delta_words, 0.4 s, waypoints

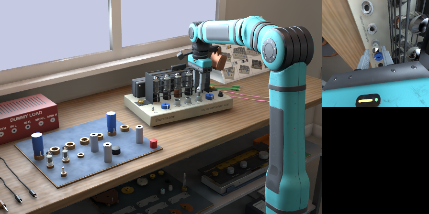R 163 637 1707, 0 100 0, -49 0 87, 33. Camera 762, 0 40 92, 100 -1 0

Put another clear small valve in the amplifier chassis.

R left 56 up 28 near 51 ccw 1
